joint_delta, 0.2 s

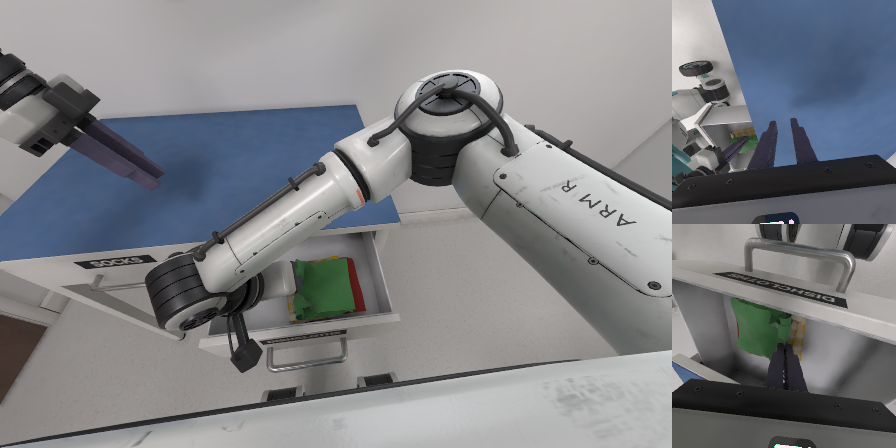R joints 95 -16 -109 97 78 -94 110, 351 54 693, 37 -29 -88, 0 95 -32, 3. L joints 114 55 -111 76 -54 82 112, 527 298 860, 3 -42 -91, 100 8 0, 25. Torso joints 185. Base. Head -7 52. Camera 145 -9 1147, 62 -7 -78, -12 -99 0

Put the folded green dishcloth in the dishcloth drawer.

R497487488487498506501501 L497500499501500497499500 T502 B500500500
